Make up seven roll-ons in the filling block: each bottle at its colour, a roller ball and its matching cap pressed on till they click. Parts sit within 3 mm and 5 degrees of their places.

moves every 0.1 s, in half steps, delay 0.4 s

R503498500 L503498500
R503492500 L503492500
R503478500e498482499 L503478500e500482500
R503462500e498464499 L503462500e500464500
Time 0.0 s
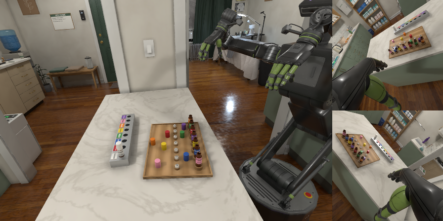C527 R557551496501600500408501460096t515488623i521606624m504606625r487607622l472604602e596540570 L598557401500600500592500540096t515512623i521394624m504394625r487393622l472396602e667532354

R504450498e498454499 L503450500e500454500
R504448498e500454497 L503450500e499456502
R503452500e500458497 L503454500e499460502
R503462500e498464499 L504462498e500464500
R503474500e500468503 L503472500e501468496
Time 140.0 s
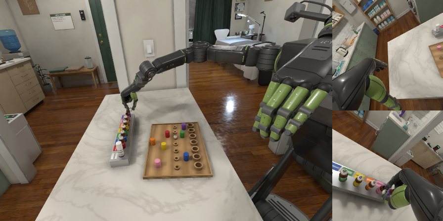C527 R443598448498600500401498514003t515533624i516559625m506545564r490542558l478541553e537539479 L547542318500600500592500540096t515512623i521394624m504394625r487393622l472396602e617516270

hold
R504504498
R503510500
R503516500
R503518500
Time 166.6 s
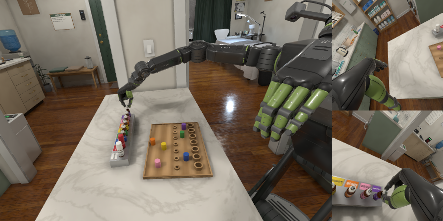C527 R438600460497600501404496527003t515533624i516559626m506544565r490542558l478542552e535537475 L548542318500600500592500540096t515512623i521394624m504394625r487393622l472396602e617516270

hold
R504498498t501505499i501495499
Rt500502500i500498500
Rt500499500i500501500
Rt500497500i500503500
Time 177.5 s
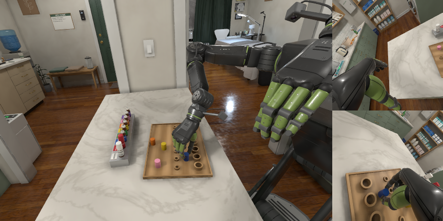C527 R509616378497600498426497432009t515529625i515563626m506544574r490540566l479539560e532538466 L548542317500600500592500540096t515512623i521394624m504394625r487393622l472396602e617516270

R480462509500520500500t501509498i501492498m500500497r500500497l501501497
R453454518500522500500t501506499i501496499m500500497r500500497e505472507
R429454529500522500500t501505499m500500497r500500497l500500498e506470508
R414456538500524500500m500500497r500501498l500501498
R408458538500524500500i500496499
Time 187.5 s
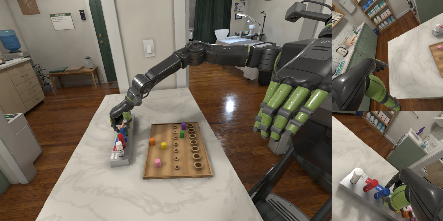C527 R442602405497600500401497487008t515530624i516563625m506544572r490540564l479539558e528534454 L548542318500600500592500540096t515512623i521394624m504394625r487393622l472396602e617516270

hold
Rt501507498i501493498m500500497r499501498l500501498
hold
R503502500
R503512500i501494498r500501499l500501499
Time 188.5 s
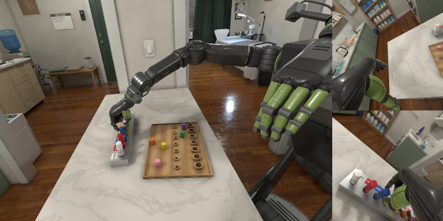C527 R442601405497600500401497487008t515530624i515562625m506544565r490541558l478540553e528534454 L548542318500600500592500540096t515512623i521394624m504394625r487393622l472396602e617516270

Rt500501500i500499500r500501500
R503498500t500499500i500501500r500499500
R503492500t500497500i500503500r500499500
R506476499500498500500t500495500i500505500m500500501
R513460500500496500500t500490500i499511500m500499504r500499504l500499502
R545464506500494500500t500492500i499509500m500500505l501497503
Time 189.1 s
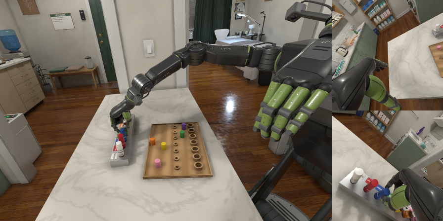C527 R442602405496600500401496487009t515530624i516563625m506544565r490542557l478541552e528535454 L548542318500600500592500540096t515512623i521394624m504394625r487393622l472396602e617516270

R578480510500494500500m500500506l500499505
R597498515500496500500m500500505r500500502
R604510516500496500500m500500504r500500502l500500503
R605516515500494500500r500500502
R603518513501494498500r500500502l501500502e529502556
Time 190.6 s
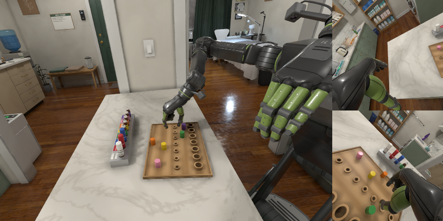C527 R500605413496600499404496474025t515519624i515575625m506543574r490540566l479539559e547535491 L548542318500600500592500540096t515512623i521394624m504394625r487393622l472396602e617516270

hold
hold
R503512503t500512500i500488500
R503526505
R505528504t500511500i501488500e499520502
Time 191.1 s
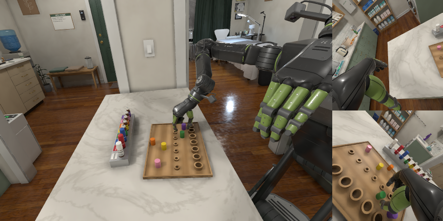C527 R508610414497600499404497473025t515519624i515575625m506543574r490540566l479539559e548537493 L547542318500600500592500540096t515512623i521394624m504394625r487393622l472396602e617516270

R503522500t501502499i501496499
R503512500t501505498i501493498m500500498r500501499l500500499
Rt501509497i501489496m500500497r500500497l500500497
Ri501490497m500500497
R503496500m500500497r500500497l501500497
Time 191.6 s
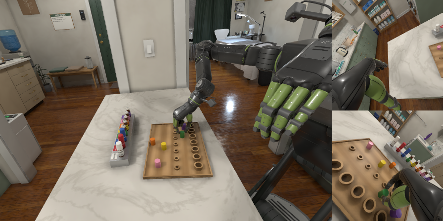C527 R509615415497600499404497473009t515530624i515564626m506543574r490540566l479539559e548540493 L548542318500600500592500540096t515512623i521394624m504394625r487393622l472396602e617516270

R494480501500502500500t501509498m500500497r500500497l501501498
R483460502500504500500m500500497r500500497l501501498
R457450501500506500500m500500497r500500497l500500498
R432450500500508500500
R415452499500506500500m500500497r500501497l500500498
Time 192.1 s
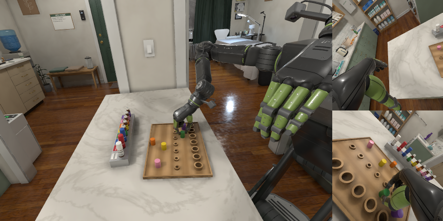C527 R509616415497600499404497473008t515530624i515562625m506544570r490540562l479539556e548541492 L548542318500600500592500540096t515512623i521394624m504394625r487393622l472396602e617516270

R406456500500506500500
R405460501500506500500m500500497l500501498
R405462501499508502500e472480461
R403466500500508503500m500501498r499501499l500501499e469480453
R402468502500506503500
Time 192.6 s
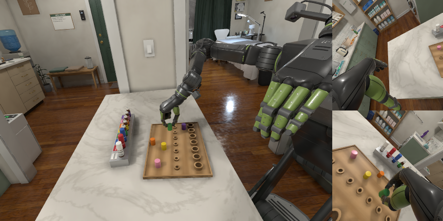C527 R489603415497600499402497479008t515530624i515562625m507544565r491541557l479540553e545536489 L548542318500600500592500540096t515512623i521394624m504394625r487393622l472396602e617516270

R402470502500506500500
R403472500500506500500r500502499
R409476500500506503500
R421484501500506503500
R443494502
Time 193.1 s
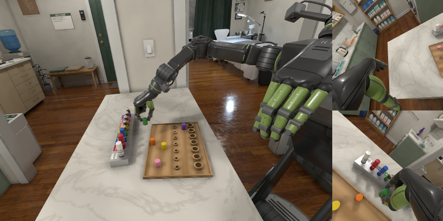C527 R461595416498600499401498485008t515530624i515562625m507545563r490542556l478541551e537532476 L548542318500600500592500540096t515512623i521394624m504394625r487393622l472396602e617516270

R466504500
R487504500
hold
R503498500
hold
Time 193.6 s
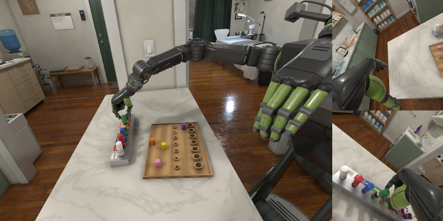C527 R442592416497600499401497489008t515530624i515562625m507545563r490543556l478541551e531533464 L547542318500600500592500540096t515512623i521394624m504394625r487393622l472396602e617516270

hold
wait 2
R503506500
R502516501
R502526501
R503530500500502500500
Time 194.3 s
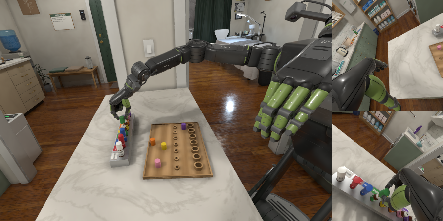C527 R441593416497600499401497489008t515530624i515562625m507545563r490543556l478541551e530534462 L548542318500600500592500540096t515512623i521394624m504394625r487393622l472396602e617516270

R503528500
R503522500
R504514501
hold
hold
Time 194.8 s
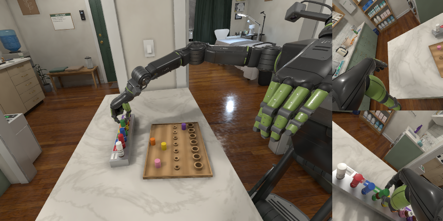C527 R441599416497600499401497490008t515530624i515562625m507545563r490543556l478541551e530537461 L548542318500600500592500540096t515512623i521394624m504394625r487393622l472396602e617516270

hold
Rt500505499i500496499
Rt500501500i500499500
Rt500498500i500502500
Rt500496500i500504500
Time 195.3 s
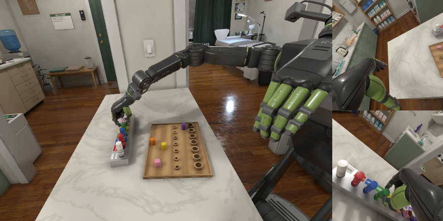C527 R441602416497600500401497490008t515530624i515562625m507545563r490543556l478541551e530538461 L548542318500600500592500540096t515512623i521394624m504394625r487393622l472396602e617516270

hold
Ri500503500m500500501
Rt500498500i500503500m500499505r500499502l501498503
Rm500498507r500498506l500498505
R503490500m500498507r500498504
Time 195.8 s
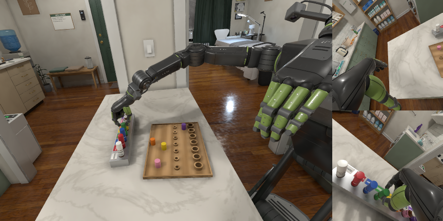C527 R441601416497600499401497490013t515527624i515565625m507545563r490543556l478541551e530538461 L548542318500600500592500540096t515512623i521394624m504394625r487393622l472396602e617516270

R503476500i500501500m500500503r500499506
R497470500502500491500m500500502r500499505l501500502
R488476498504500477500m500500502
R481488492502498476500l500500502
R472496490500498487500m500500502r500500501l500500502
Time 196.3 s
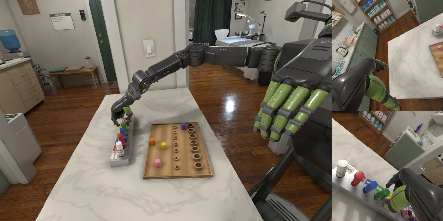C527 R441600416497600499401497490016t515525624i515569625m507543570r490541561l478539556e530537461 L548542318500600500592500540096t515512623i521394624m504394625r487393622l472396602e617516270

R475504495m500501502
R493508499
R503510503
R506510505
R505514504t500499501
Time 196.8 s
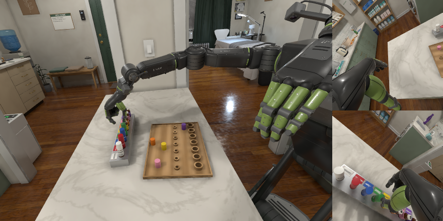C527 R436597415511599501401511489016t515524624i515569625m507543572r490540565l478539558e527539445 L547542318500600500592500540096t515512623i521394624m504394625r487393622l472396602e617516270

R503518503
R503518503
hold
R502520504
hold
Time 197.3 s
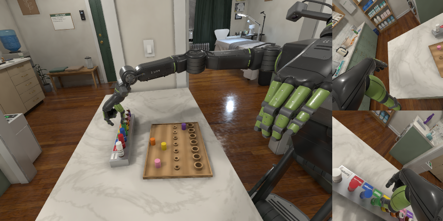C527 R435599415510599500401510489017t516524624i515569625m507543574r490540566l479539559e526542441 L548541318500600500592500540096t515512623i521394624m504394625r487393622l472396602e617516270

Rt499498501
R502510504
R502494504
R503482505502502507500t499498500
R516482506501502514500
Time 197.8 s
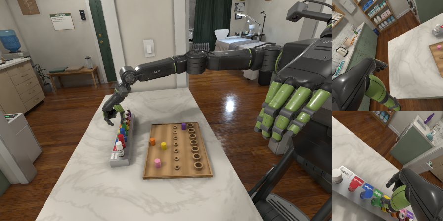C527 R435599415511599500401511489017t515525624i515569625m507543574r490540566l479539559e526542440 L548542317500600500592500540096t515512623i521394624m504394625r487393622l472396602e617516270

R532490506497500519500t500501499e513468587
R539496504496500520500
R533508501497500513500
R518520497499498504500
R508526496
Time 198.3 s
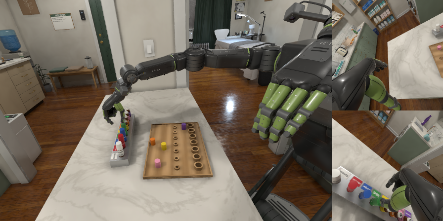C527 R435597416507600502401507490019t515523625i515569625m507543574r490540566l479539559e527538449 L547542317500600500592500540096t515512623i521394624m504394625r487393622l472396602e617516270

R504522495500500500500
R504512498
hold
hold
hold
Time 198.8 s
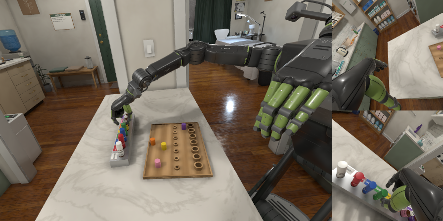C527 R441601416497600500401497490017t515524624i515569625m507543574r490540566l479539559e530536460 L547542318500600500592500540096t515512623i521394624m504394625r487393622l472396602e617516271

Ri499501500
Rt500504500i500492500
hold
Rt500504500i500496500
Rt500504500i500498500
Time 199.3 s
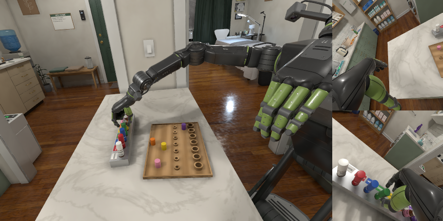C527 R441602416497600500401496490017t515524624i515569625m507543574r490540566l479539559e530536461 L548542318500600500592500540096t515512623i521394624m504394625r487393622l472396602e617516270

hold
Rt500504500
Rt500503499i500497499
Rt501505498i501493498m500500497r500500497l500500498
R503490500l501500497
R503480500t500506499i501493499m500500497r500500497
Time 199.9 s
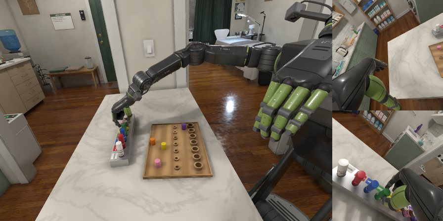C527 R441602416497600500401497490009t515529624i515564625m507544574r490540566l479539559e530536460 L548542318500600500592500540096t515512623i521394624m504394625r487393622l472396602e617516270

R503478500t500507499m500500497r500500497l501501498
Rm500500497r500500497l500500498
Ri501494498m500500497r500500497l500500498
Rm500500497r500501497l500500498
hold
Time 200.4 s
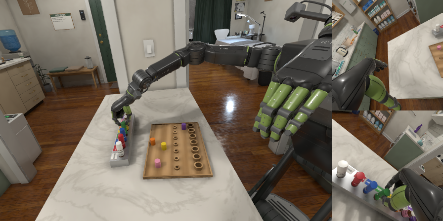C527 R441600416496600500401496490008t515529624i515562625m507544571r490540563l479539556e530536461 L548542318500600500592500540096t515512623i521394624m504394625r487393622l472396602e617516270

R503504500t501507498m500500497l500501499
R504512498m500501498r499501499l500501499
R504512498
R503504500
hold
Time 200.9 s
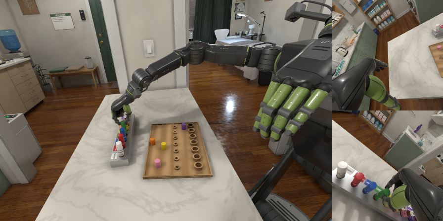C527 R441600416497600500401497490008t515530624i516562625m507544566r490541558l479540553e530535461 L548542318500600500592500540096t515512623i521394624m504394625r487393622l472396602e617516270

hold
R503498500t501504499i501496499
Rt500501500i500499500
Rt500499500i500501500
R503492500t500497500i500503500
R506476499500502500500t500495500i500506500
R510462498500504500500t500489500i499511500m500499505r500499504l500499503
R536466485500504500500t500492500m499500506l500499504
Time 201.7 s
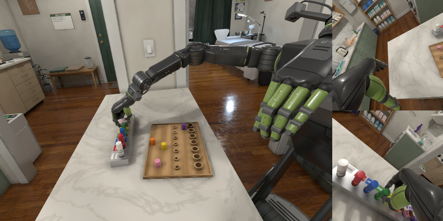C527 R441602416497600500401497490009t515530624i516563625m507545565r490542558l478541553e530536460 L548542318500600500592500540096t515512623i521394624m504394625r487393622l472396602e617516270

R566482474500506500500m499500506l500499503
R584498466500506500500m500500505r500500502l500500502
R590512461500506500500r500500502l501500502
R590520458m500500502r500500502
R589524459501504498500m500500501r500500502l501500502e502494501
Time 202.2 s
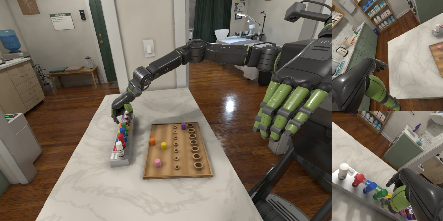C527 R444597415497600499400497492023t515520624i515573625m507544569r490541561l478540555e531533463 L547542318500600500592500540096t515512623i521394624m504394625r487393622l472396602e617516270

R587526461501506498500r500500502e498494493
R587528461500506500500
R579530464500504500500r500500501l500500501
R566530471500504500500
R545526480
